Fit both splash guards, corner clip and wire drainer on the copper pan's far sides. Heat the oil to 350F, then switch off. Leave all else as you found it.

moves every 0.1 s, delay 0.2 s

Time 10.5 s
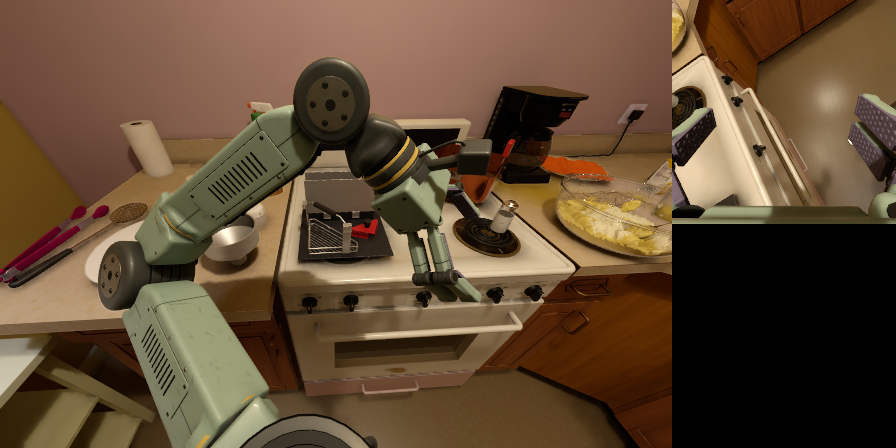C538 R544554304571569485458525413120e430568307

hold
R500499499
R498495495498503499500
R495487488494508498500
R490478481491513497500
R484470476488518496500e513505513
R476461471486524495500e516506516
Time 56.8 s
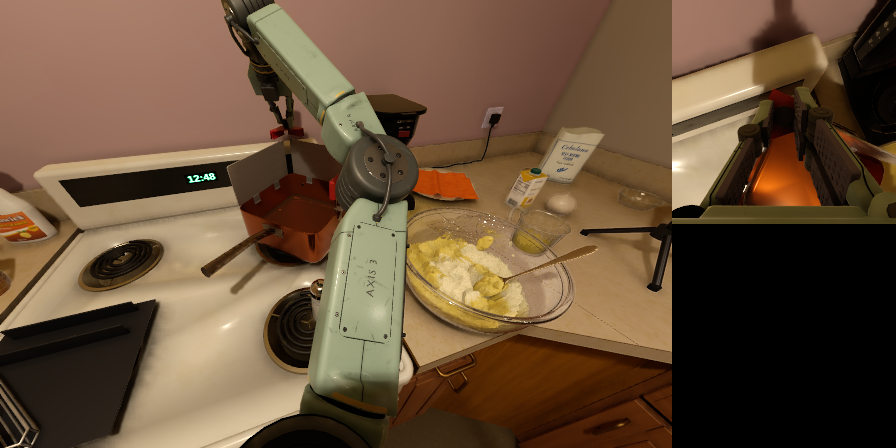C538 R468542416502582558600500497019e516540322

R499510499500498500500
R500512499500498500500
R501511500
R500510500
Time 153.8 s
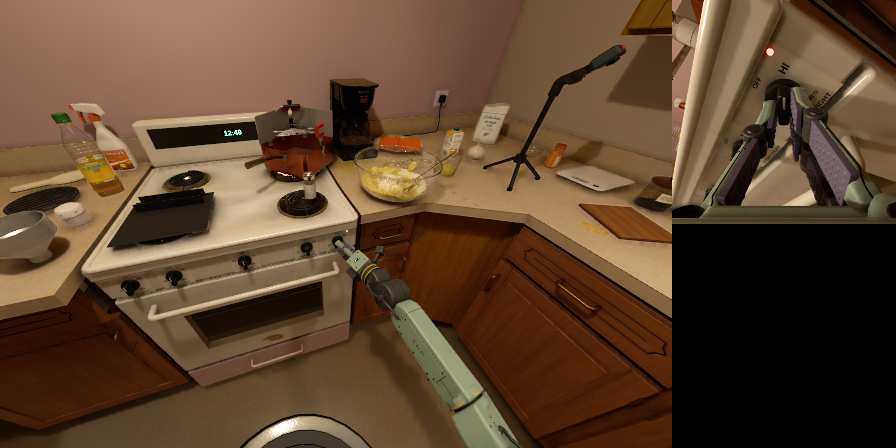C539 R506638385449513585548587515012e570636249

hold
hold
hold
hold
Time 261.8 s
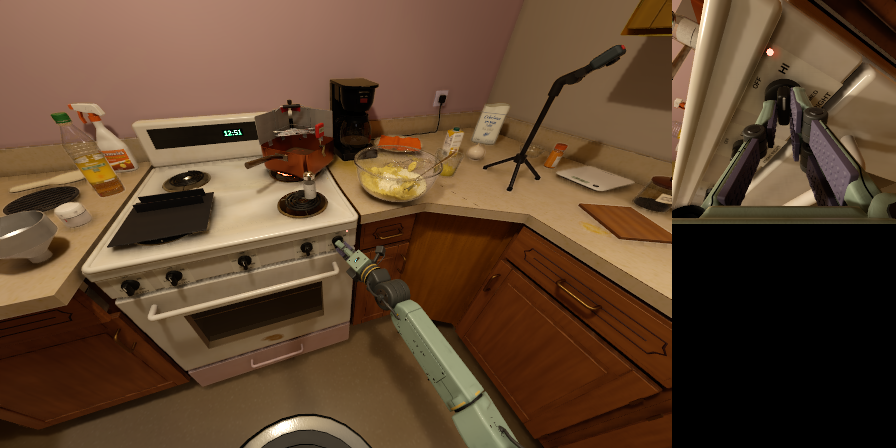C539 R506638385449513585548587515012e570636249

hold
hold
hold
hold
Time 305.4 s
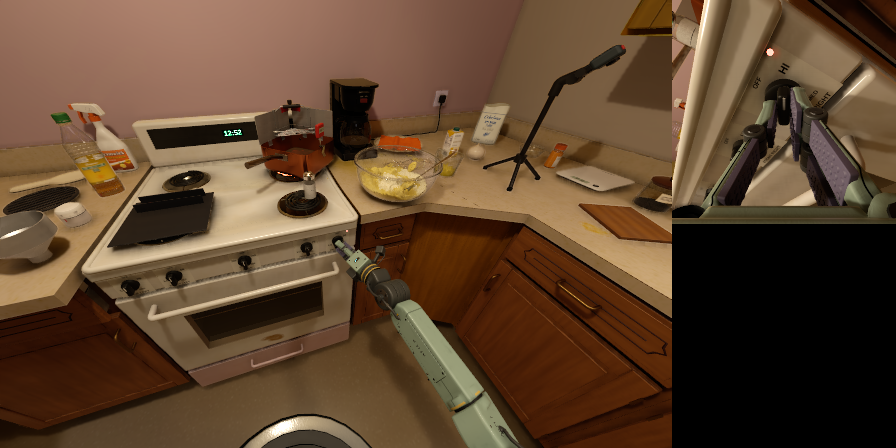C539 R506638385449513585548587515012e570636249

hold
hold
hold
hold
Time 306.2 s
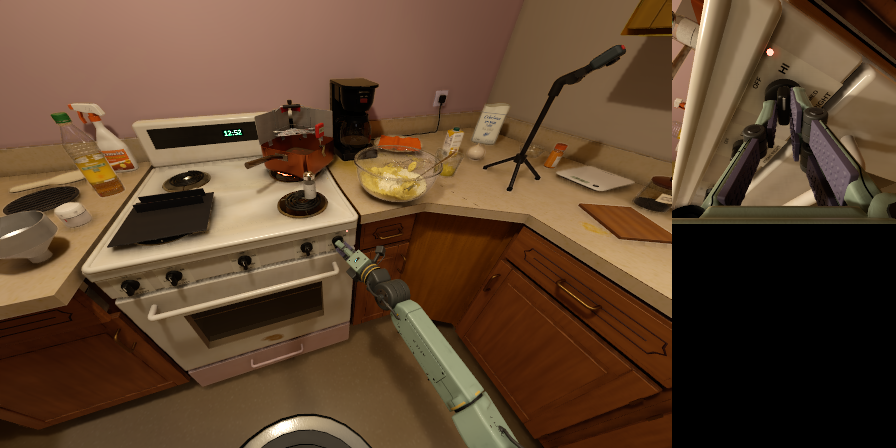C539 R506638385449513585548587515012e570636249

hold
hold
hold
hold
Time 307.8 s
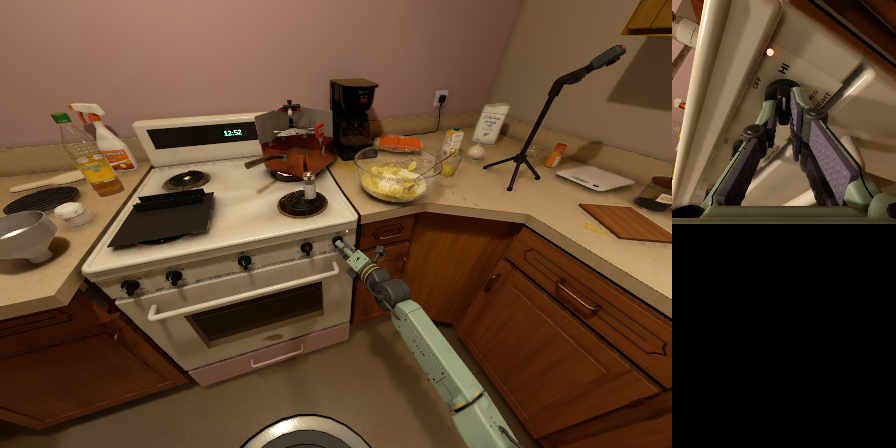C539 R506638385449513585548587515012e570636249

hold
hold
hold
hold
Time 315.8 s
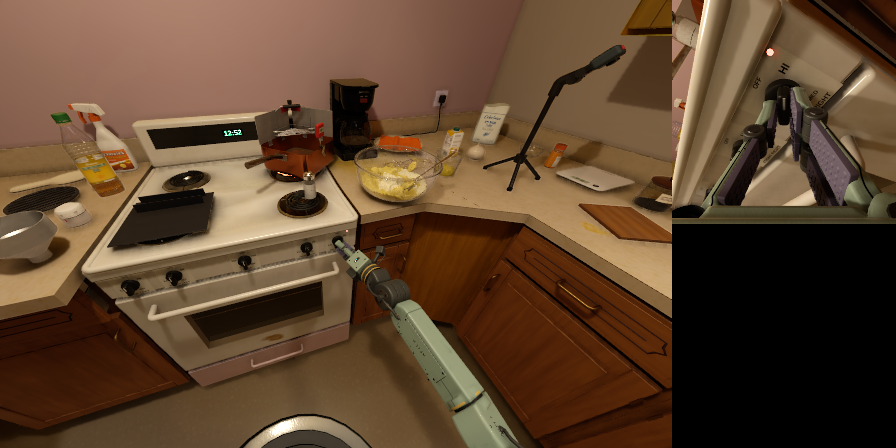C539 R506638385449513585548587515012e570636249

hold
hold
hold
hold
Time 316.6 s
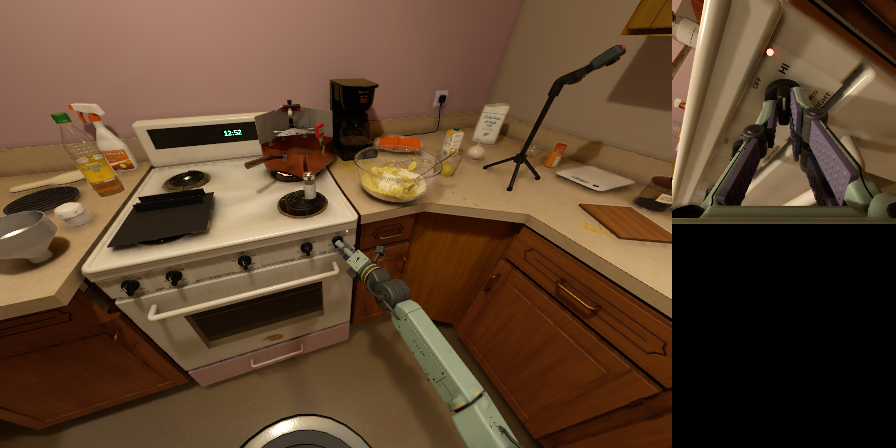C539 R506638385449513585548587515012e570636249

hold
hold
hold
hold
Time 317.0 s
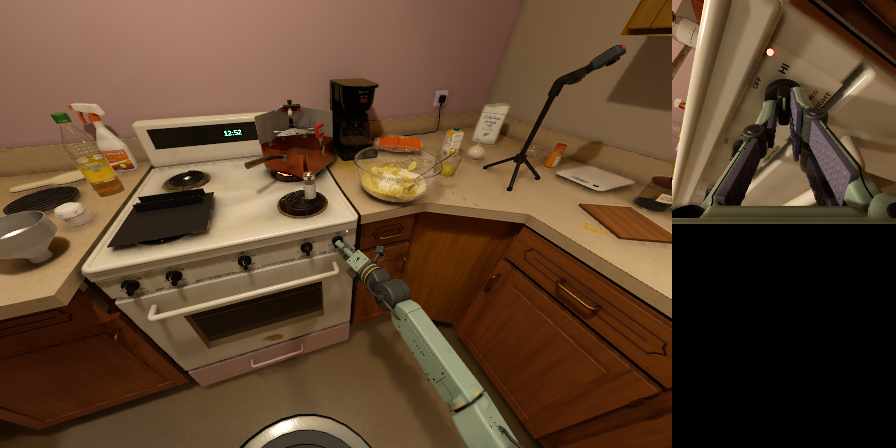C539 R506638385449513585548587515012e570636249

hold
hold
hold
hold
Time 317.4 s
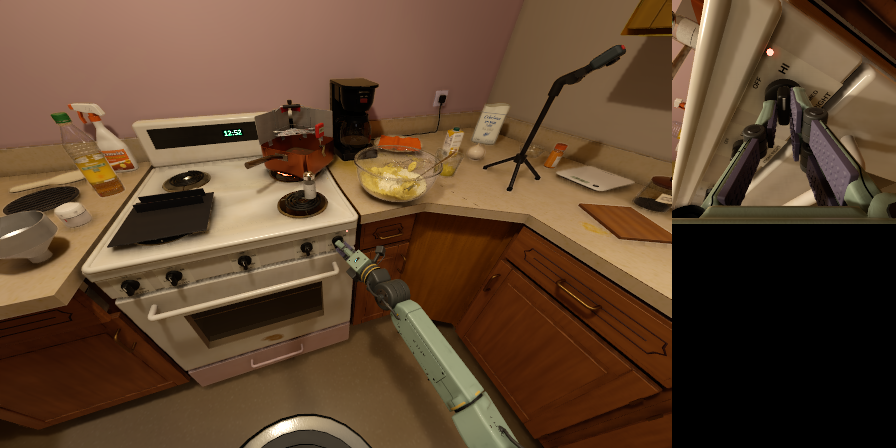C539 R506638385449513585548587515012e570636249

hold
hold
hold
hold
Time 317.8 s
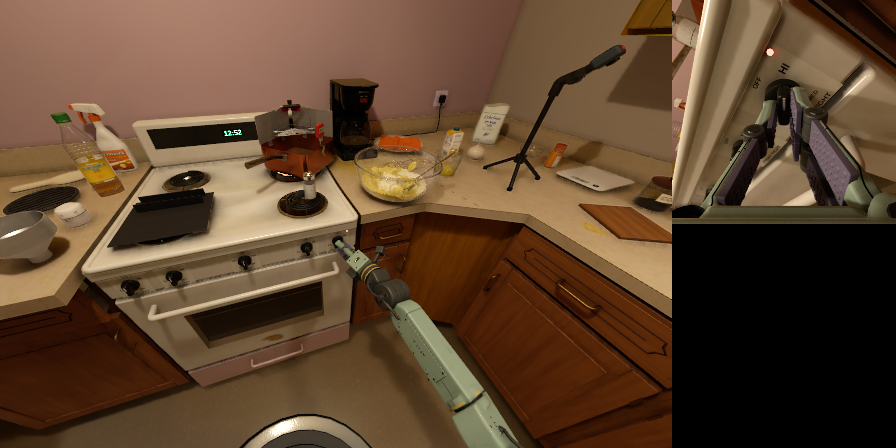C539 R506638385449513585548587515012e570636249

hold
hold
hold
hold
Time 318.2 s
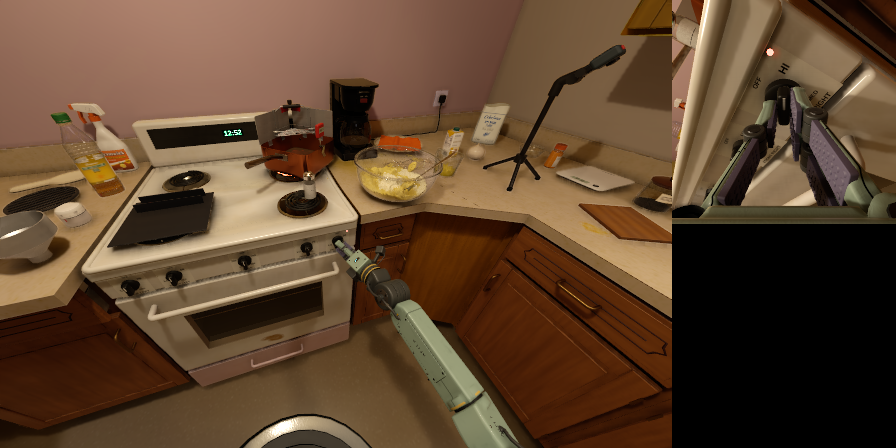C539 R506638385449513585548587515012e570636249

hold
hold
hold
hold
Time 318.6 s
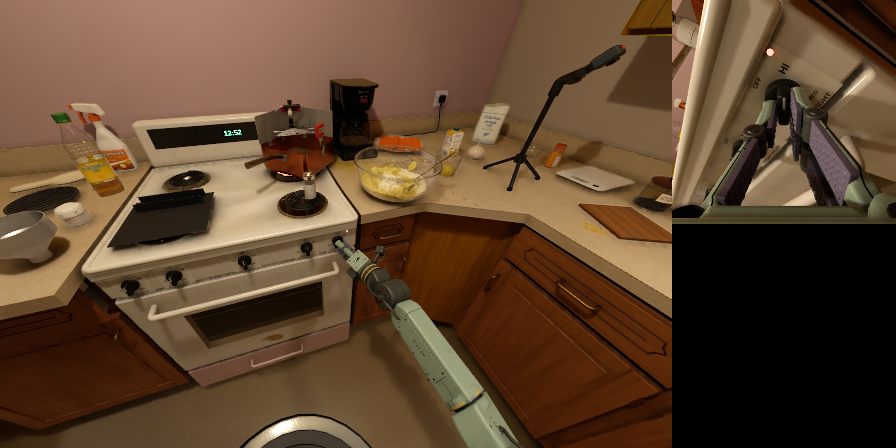C539 R506638385449513585548587515012e570636249

hold
hold
hold
hold
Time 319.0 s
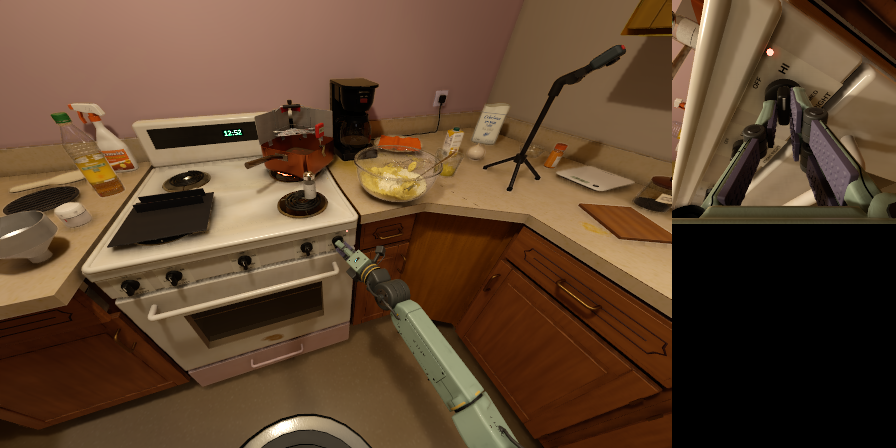C539 R506638385449513585548587515012e570636249

hold
hold
hold
hold
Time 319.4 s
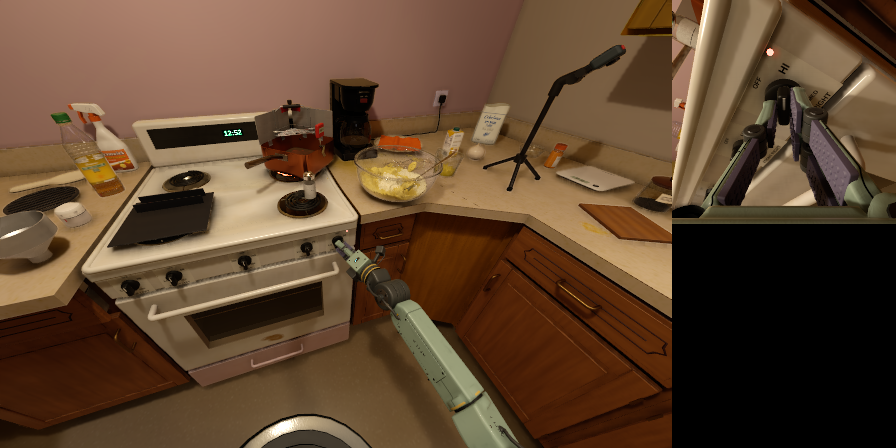C539 R506638385449513585548587515012e570636249

hold
hold
hold
hold
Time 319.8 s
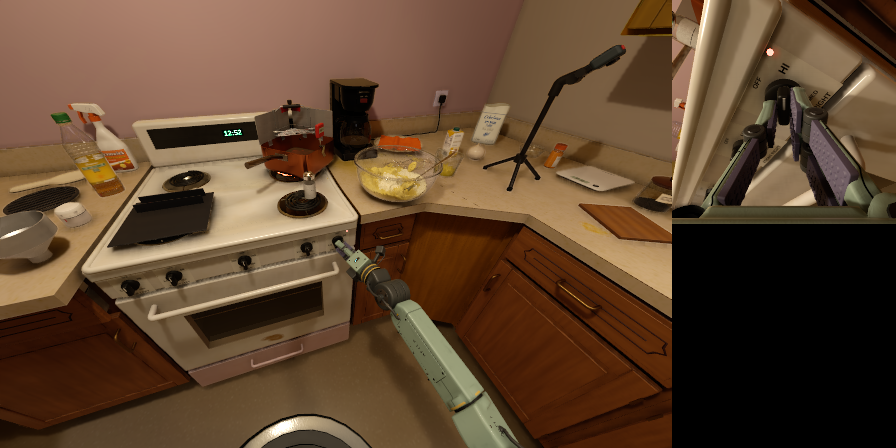C539 R506638385449513585548587515012e570636249

hold
hold
hold
hold
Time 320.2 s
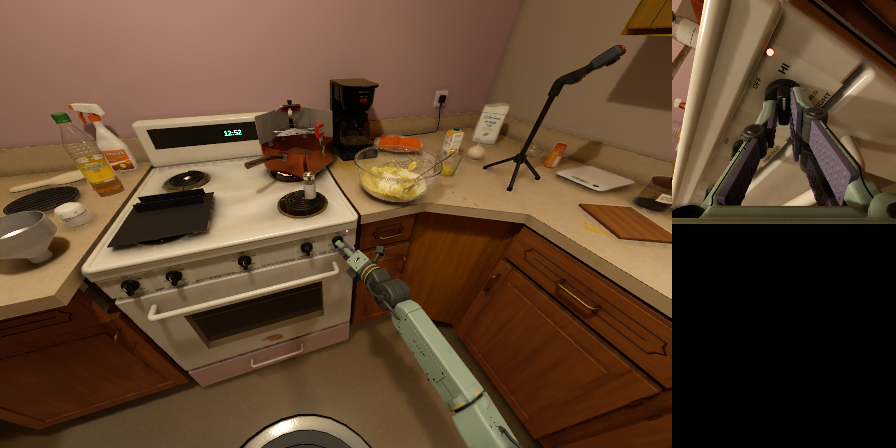C539 R506638385449513585548587515012e570636249

hold
hold
hold
hold
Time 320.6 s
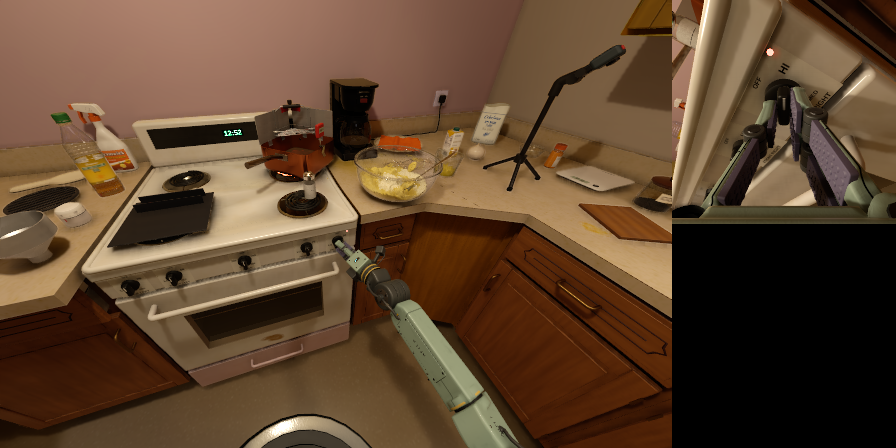C539 R506638385449513585548587515012e570636249

hold
hold
hold
hold
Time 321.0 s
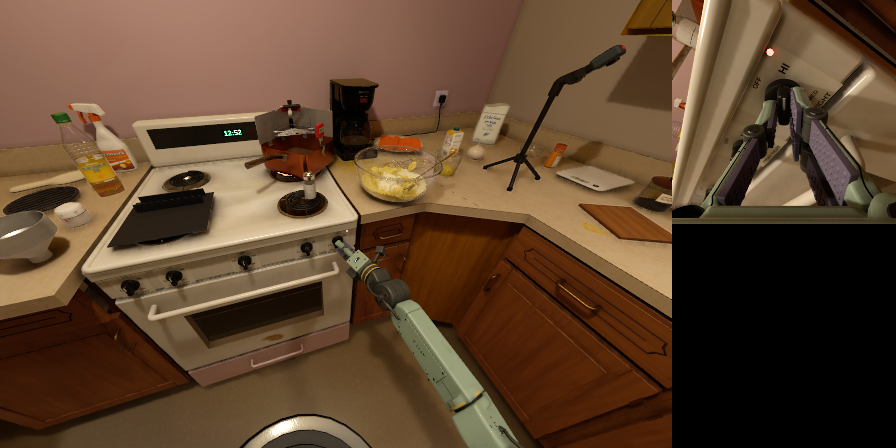C539 R506638385449513585548587515012e570636249

hold
hold
hold
hold
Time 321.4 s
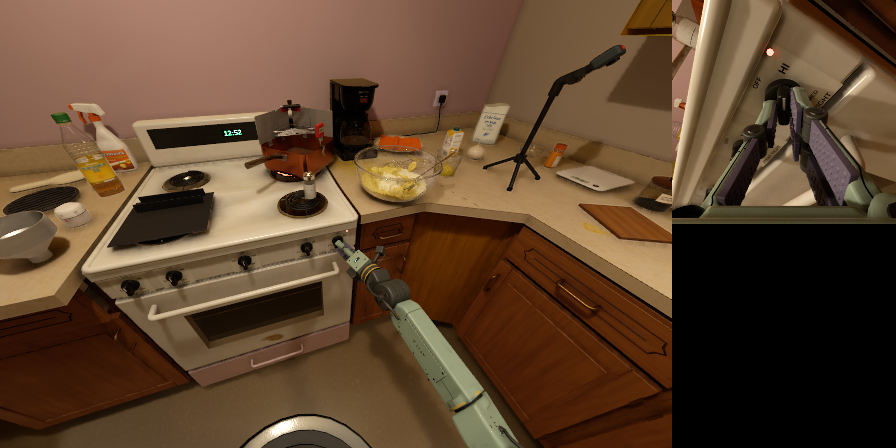C539 R506638385449513585548587515012e570636249

hold
hold
hold
hold
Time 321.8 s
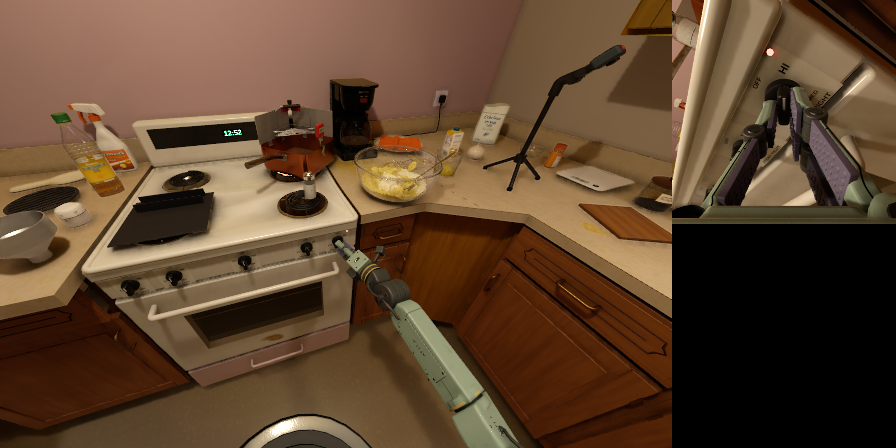C539 R506638385449513585548587515012e570636249

hold
hold
hold
hold
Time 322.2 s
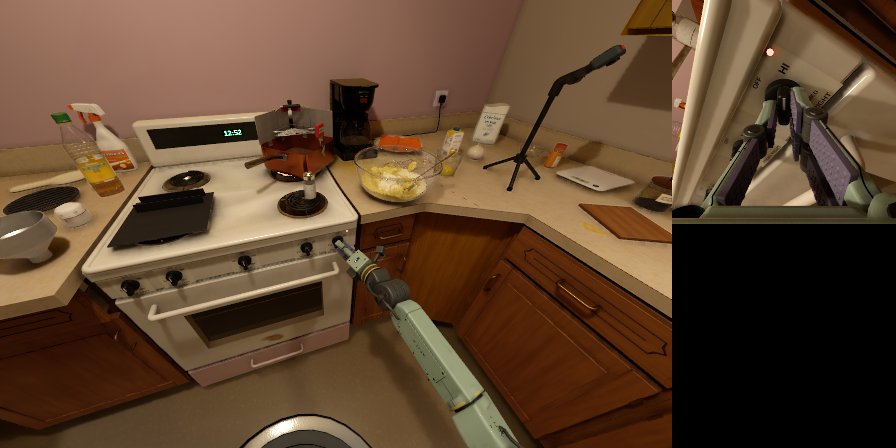C539 R506638385449513585548587515012e570636249

hold
hold
hold
hold
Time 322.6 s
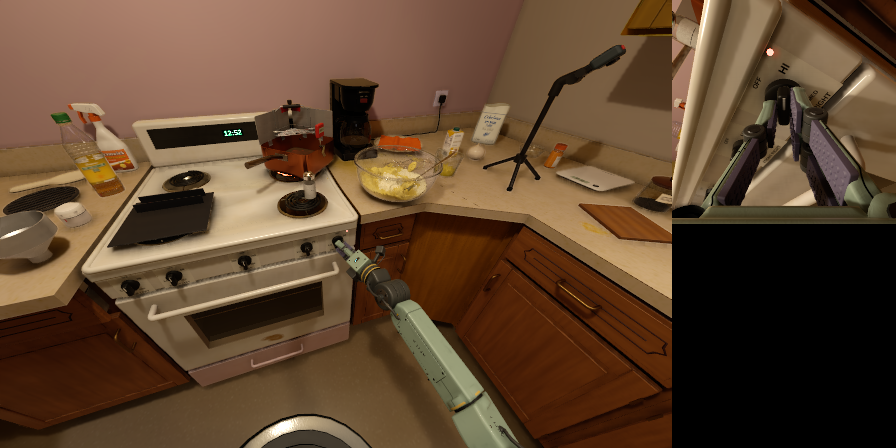C539 R506638385449513585548587515012e570636249

hold
hold
hold
hold
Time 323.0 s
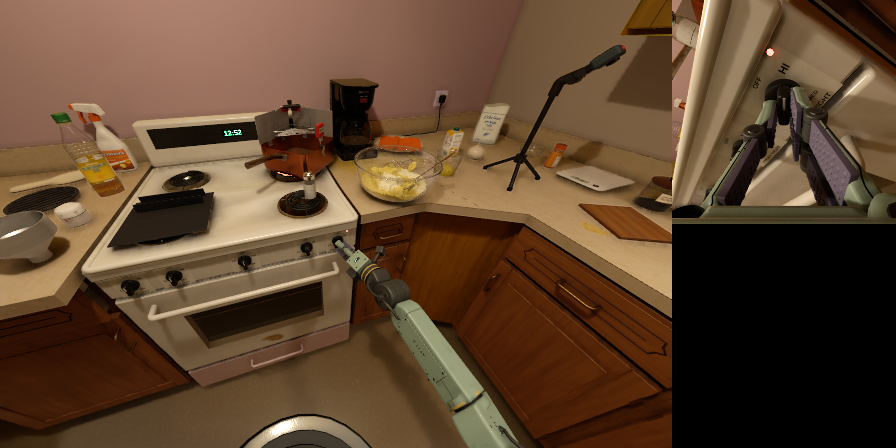C539 R506638385449513585548587515012e570636249

hold
hold
hold
hold
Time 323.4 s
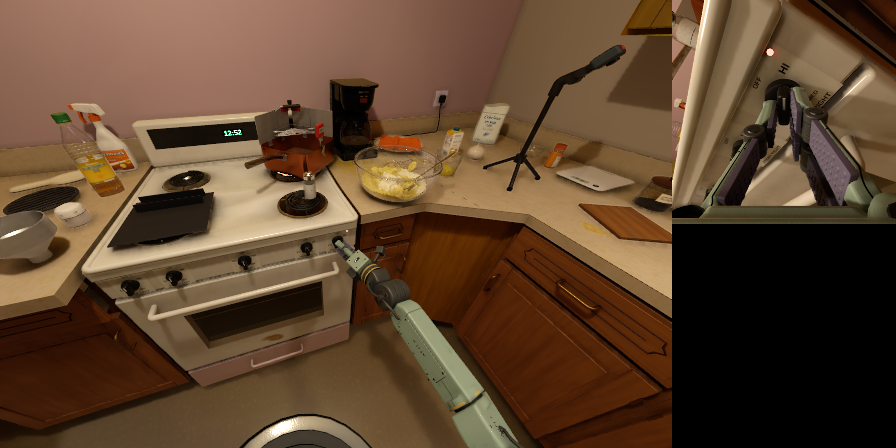C539 R506638385449513585548587515012e570636249

hold
hold
hold
hold
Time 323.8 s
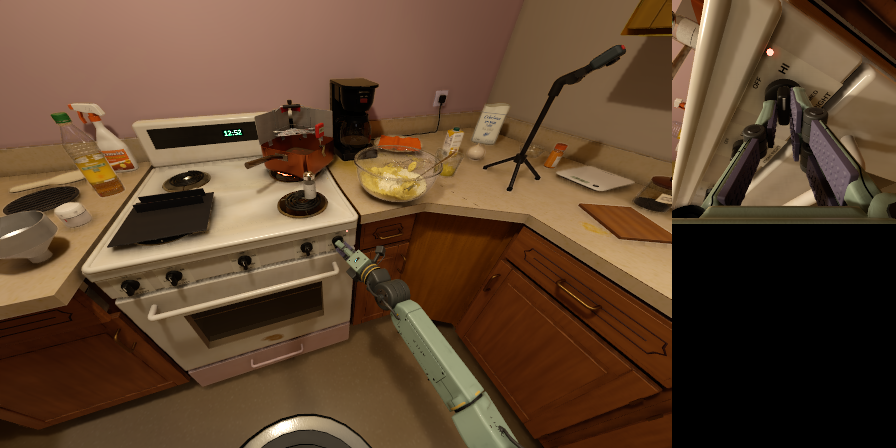C539 R506638385449513585548587515012e570636249

hold
hold
hold
hold
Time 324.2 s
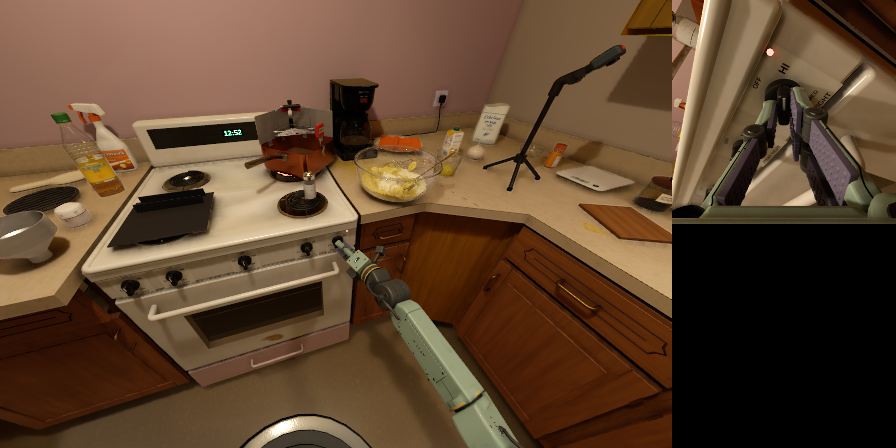C539 R506638385449513585548587515012e570636249

hold
hold
hold
hold
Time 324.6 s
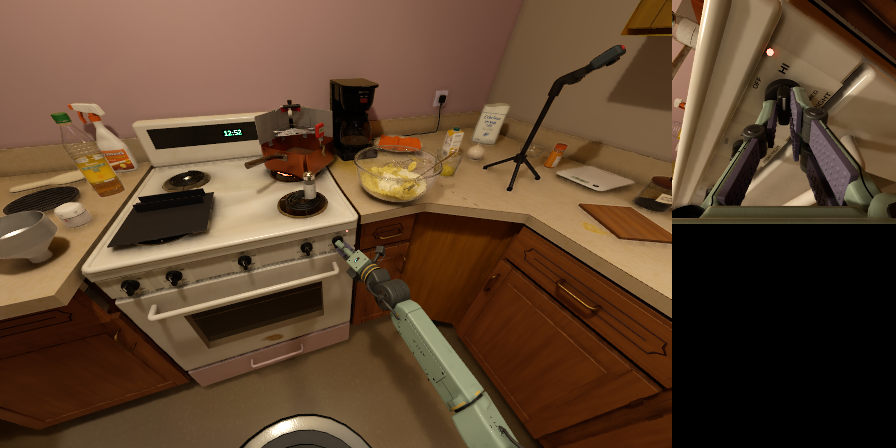C539 R506638385449513585548587515012e570636249

hold
hold
hold
hold
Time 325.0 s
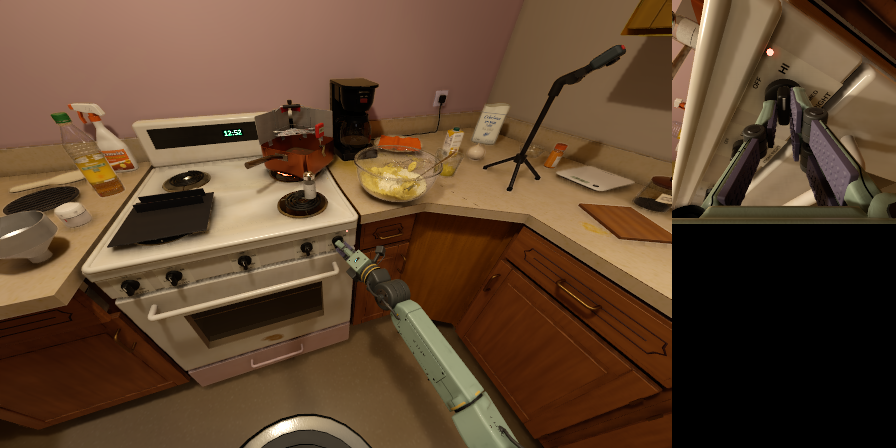C539 R506638385449513585548587515012e570636249

hold
hold
hold
hold
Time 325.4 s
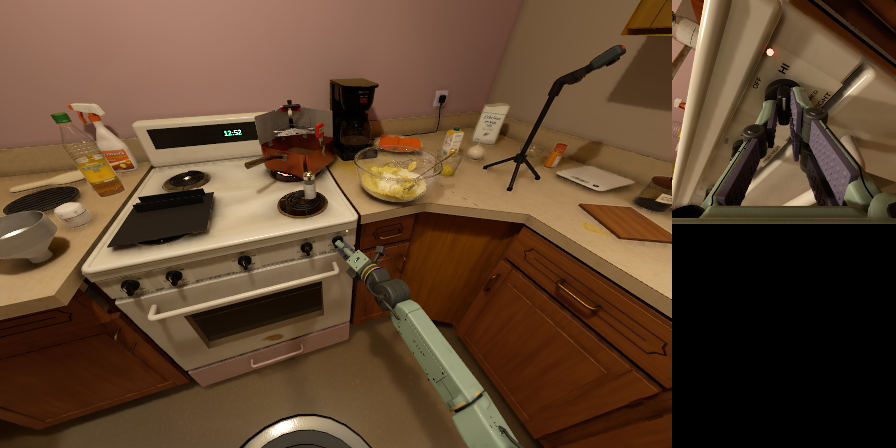C539 R506638385449513585548587515012e570636249

hold
hold
hold
hold
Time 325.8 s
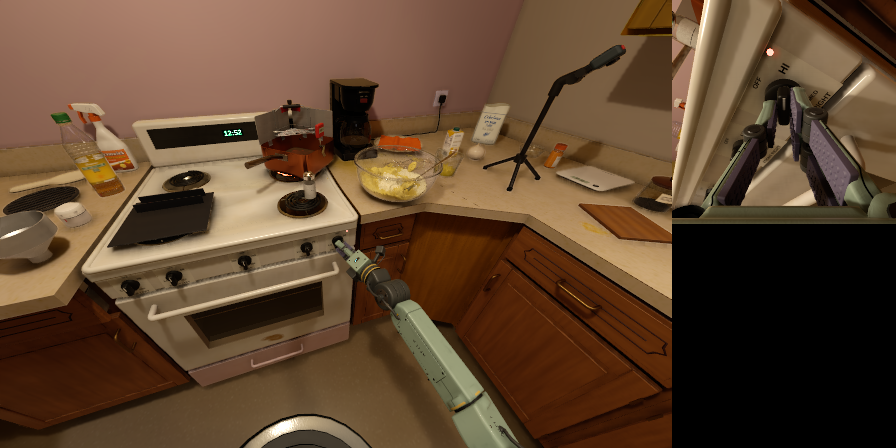C539 R506638385449513585548587515012e570636249

hold
hold
hold
hold
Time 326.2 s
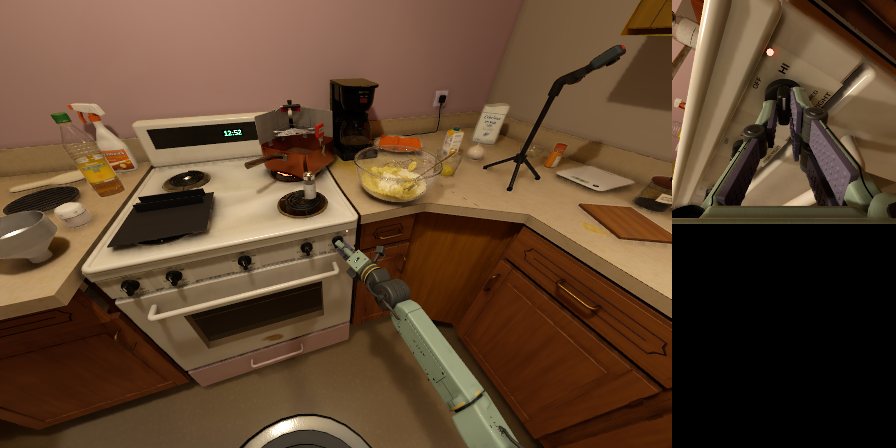C539 R506638385449513585548587515012e570636249

hold
hold
hold
hold
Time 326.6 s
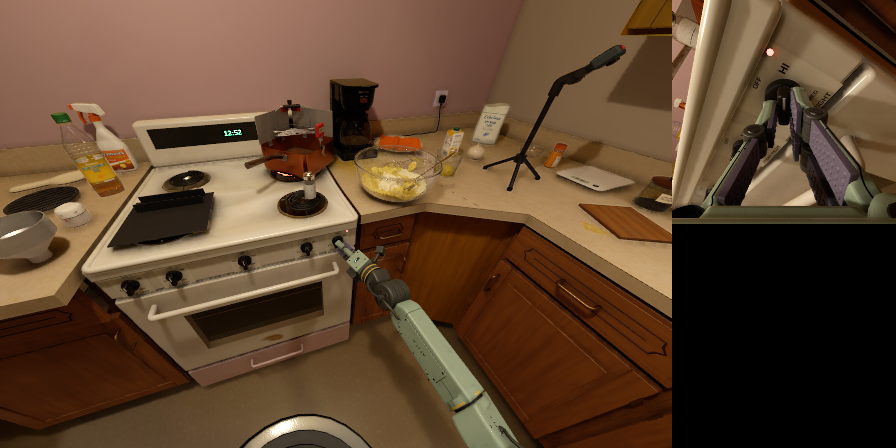C539 R506638385449513585548587515012e570636249

hold
hold
hold
hold
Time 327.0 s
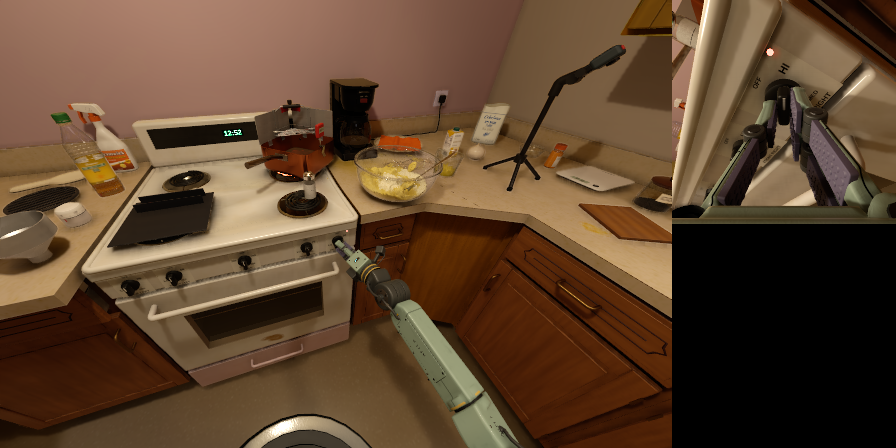C539 R506638385449513585548587515012e570636249

hold
hold
hold
hold
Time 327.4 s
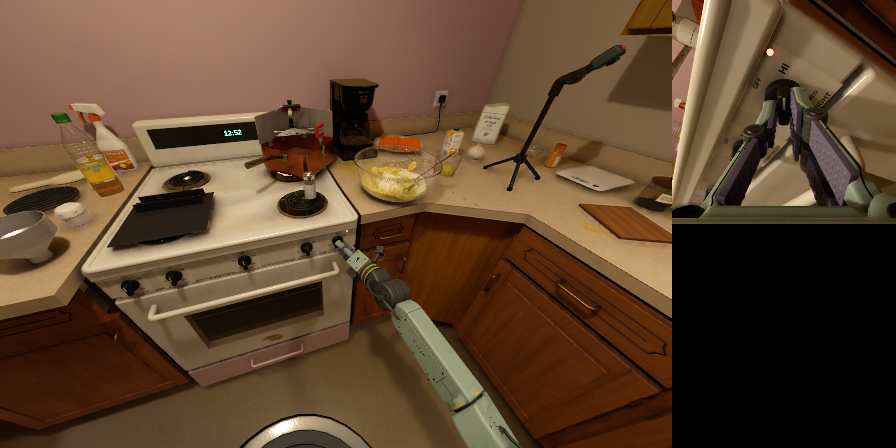C539 R506638385449513585548587515012e570636249

hold
hold
hold
hold
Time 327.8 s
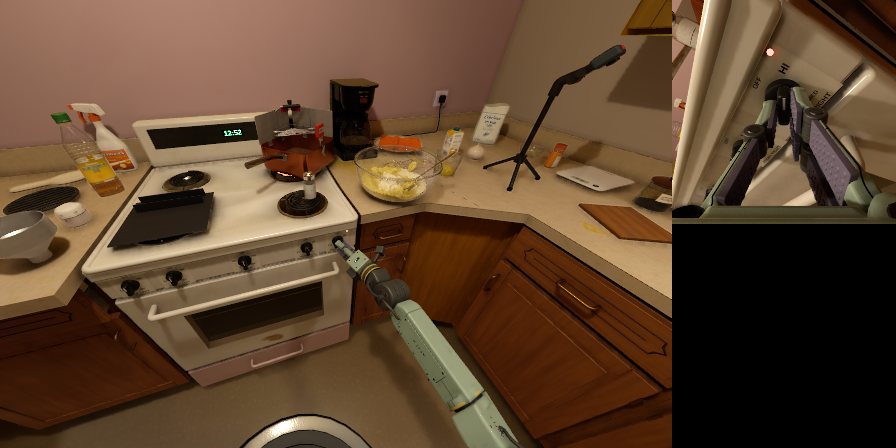C539 R506638385449513585548587515012e570636249

hold
hold
hold
hold
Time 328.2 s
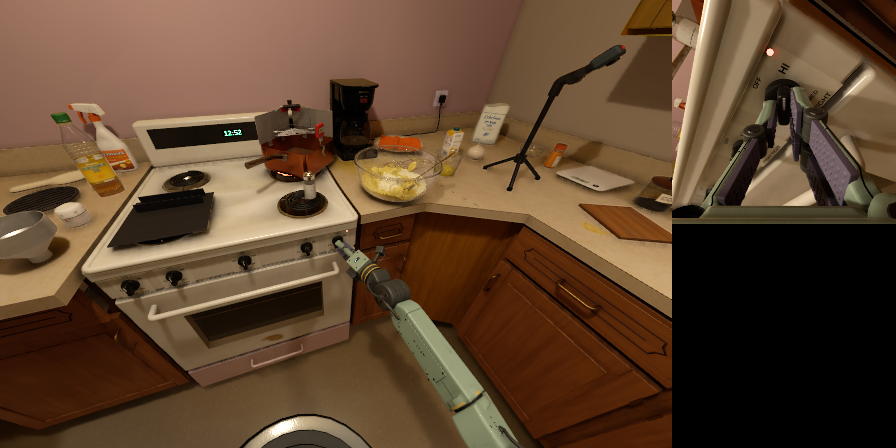C539 R506638385449513585548587515012e570636249

hold
hold
hold
hold
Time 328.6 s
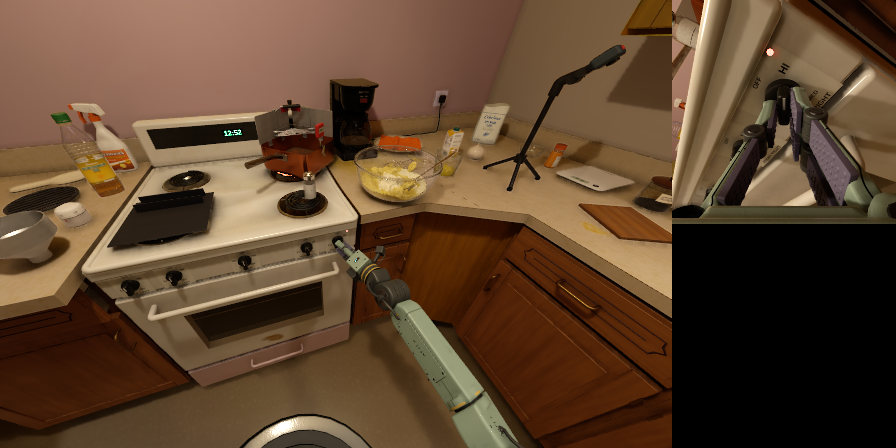C539 R506638385449513585548587515012e570636249

hold
hold
hold
hold
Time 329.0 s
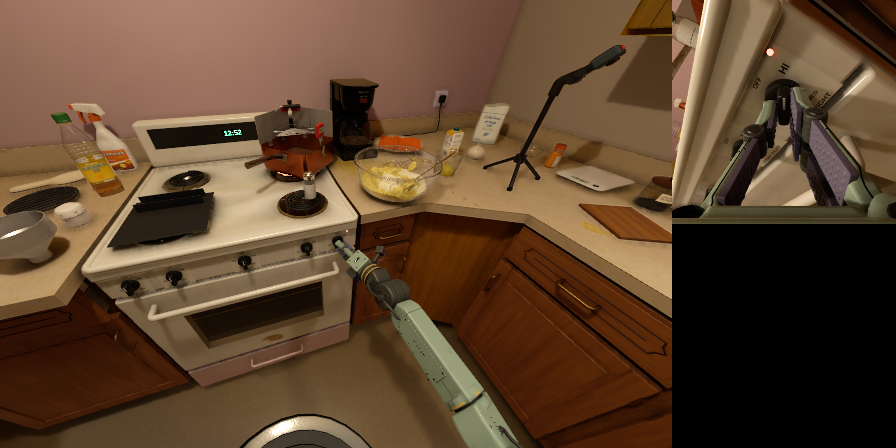C539 R506638385449513585548587515012e570636249

hold
hold
hold
hold
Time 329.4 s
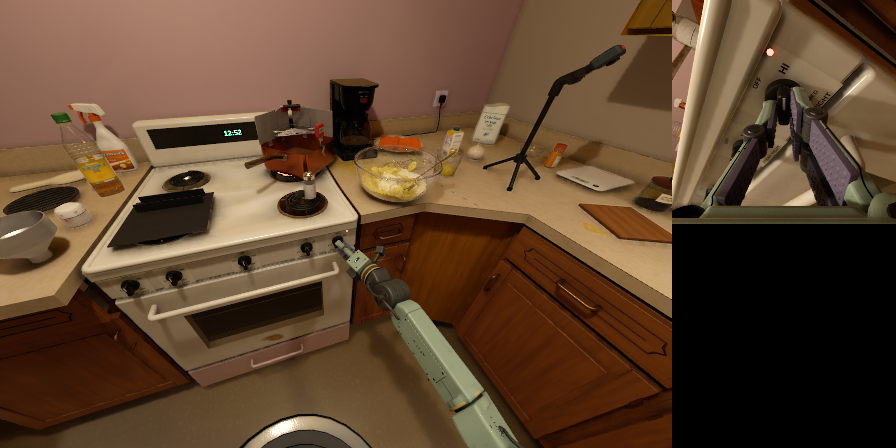C539 R506638385449513585548587515012e570636249

hold
hold
hold
hold
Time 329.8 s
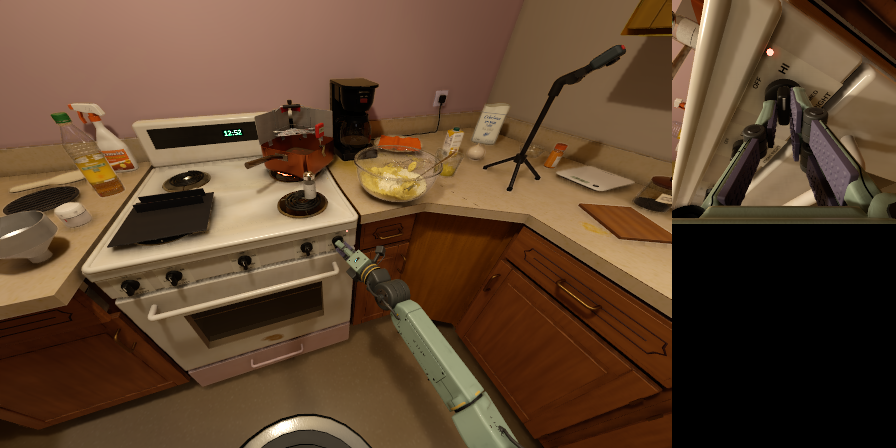C539 R506638385449513585548587515012e570636249

hold
hold
hold
hold
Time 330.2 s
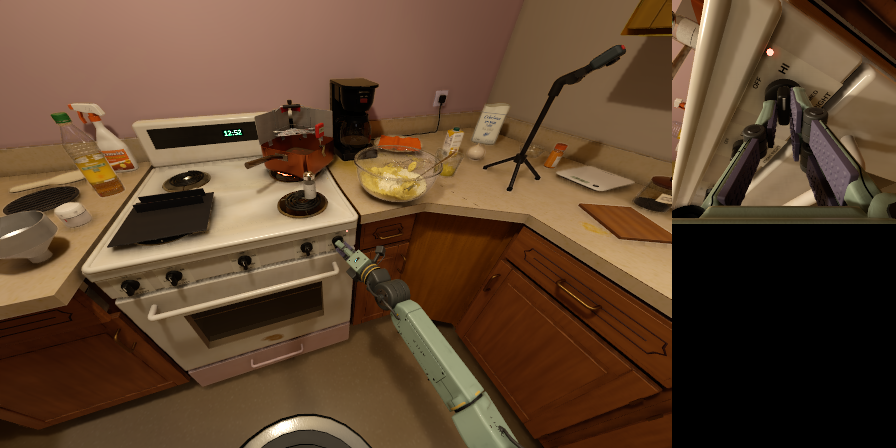C539 R506638385449513585548587515012e570636249

hold
hold
hold
hold
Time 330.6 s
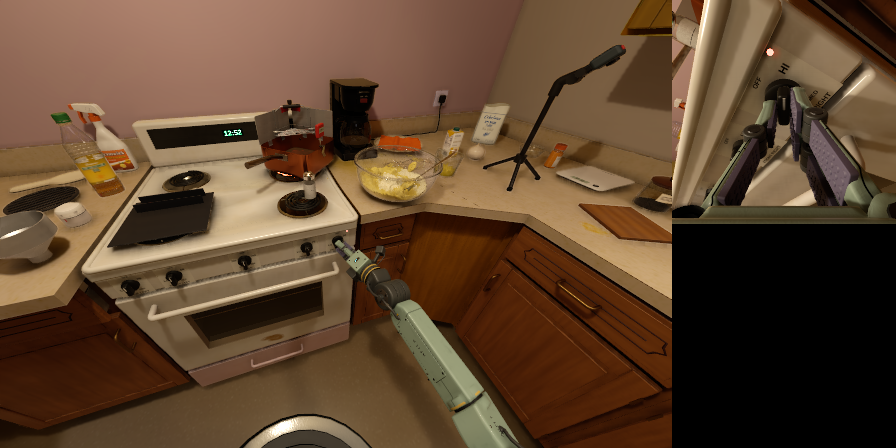C539 R506638385449513585548587515012e570636249

hold
hold
hold
hold
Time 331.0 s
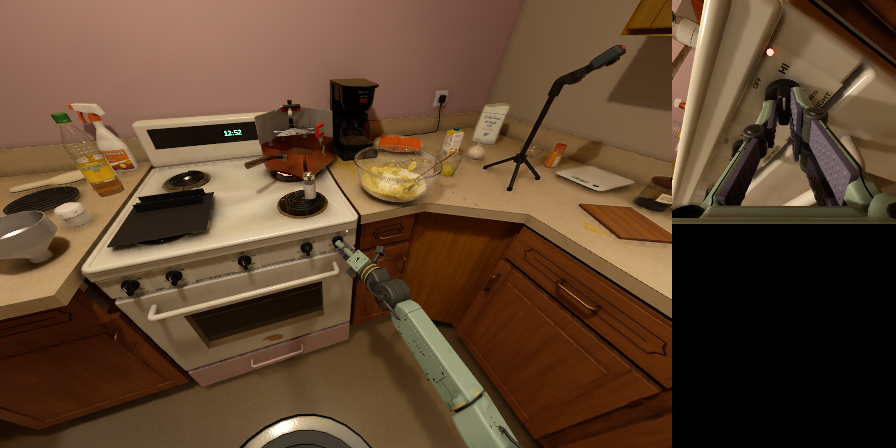C539 R506638385449513585548587515012e570636249

hold
hold
hold
hold
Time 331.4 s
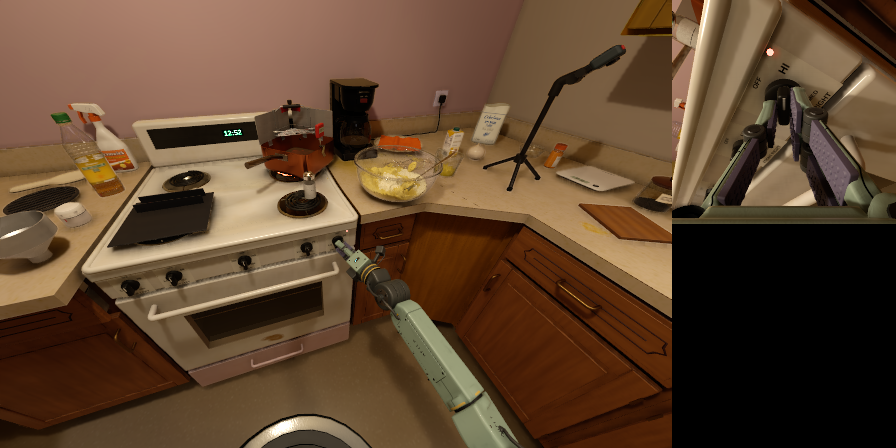C539 R506638385449513585548587515012e570636249

hold
hold
hold
hold
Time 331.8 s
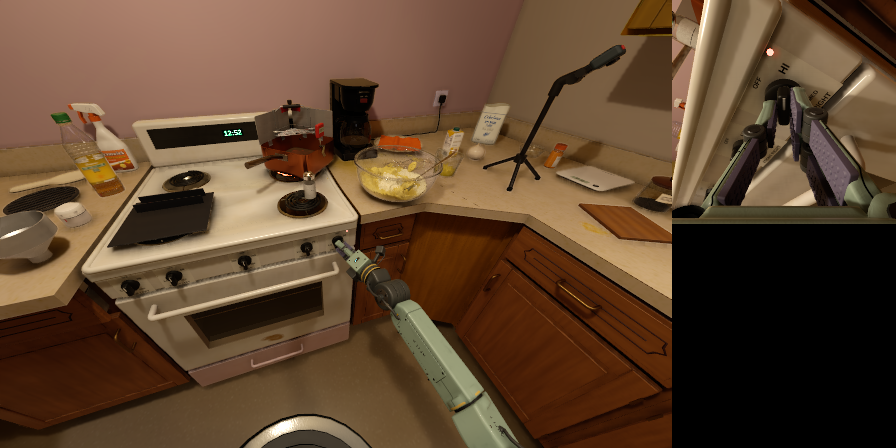C539 R506638385449513585548587515012e570636249

hold
hold
hold
hold
